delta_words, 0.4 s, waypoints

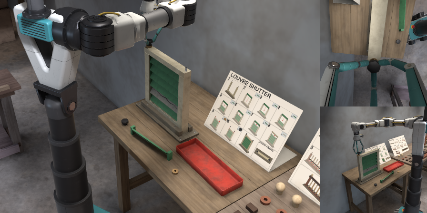R -49 824 1775, -1 100 0, -98 -1 -18, 27, tips 0 -19 197, 17 11 198, -17 11 198. Base. Camera 1206, 0 56 83, 100 0 0

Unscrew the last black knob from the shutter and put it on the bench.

R up 1 away 1 ccw 60 open 35t500543480i445468464m555469464 B500500500
